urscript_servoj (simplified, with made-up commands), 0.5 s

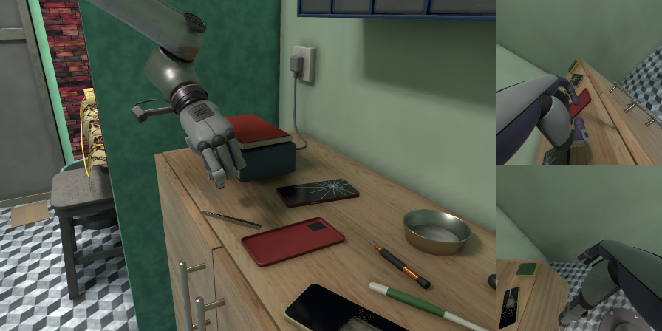R joints -32 18 101 126 -56 -40, 484 -56 246, 44 46 -77, 36 -88 -31, 106, tips 16 -12 136, 28 115 137, 6 116 138, -18 116 134. L joints 30 32 83 45 50 -124, 534 410 59, 33 -5 -94, -51 83 -22, 7, tips 17 -30 113, 25 -72 114, 5 -36 99, -11 -31 88. Camera 659 -131 337, -14 91 -39, 99 14 -2
right: servoj([-0.5603, 0.3225, 1.7579, 2.2019, -0.9747, -0.6905])
right: rq_move(0)
right: set_thumb([0.016, -0.012, 0.136])
right: set_index([0.028, 0.115, 0.137])
right: set_middle([0.006, 0.116, 0.138])
right: set_ring([-0.018, 0.116, 0.134])
left: servoj([0.5163, 0.5646, 1.4525, 0.7797, 0.8683, -2.1626])
left: rq_move(238)
left: set_thumb([0.017, -0.030, 0.113])
left: set_index([0.025, -0.072, 0.114])
left: set_middle([0.005, -0.036, 0.099])
left: set_ring([-0.011, -0.031, 0.088])

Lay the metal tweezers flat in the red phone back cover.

left: servoj([0.4563, 0.6962, 1.2687, 0.5743, 1.0262, -2.2689])
left: rq_move(237)
